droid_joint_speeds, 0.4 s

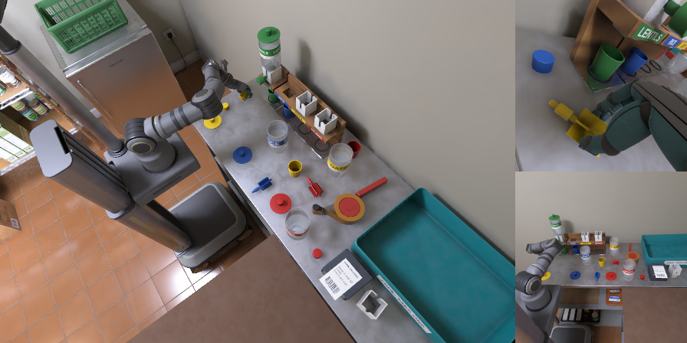R joints 22 80 68 95 63 -85 -37, 550 126 31, 22 12 -97, 49 -87 0, 30, tips 12 14 105, 18 53 106, 4 60 106. Torso joints 587. Base. Camera 145 -754 1082, 17 42 -89, 81 -58 -12

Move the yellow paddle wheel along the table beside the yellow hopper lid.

[0.12, -0.06, 0.06, 0.16, -0.01, 0.02, -0.08, 0.84, 0.003, 0.039, -0.007, 0.001, -0.011, -0.009, 0.000, -0.014, -0.005, 0.000, 0.000, 0.000, 0.000]
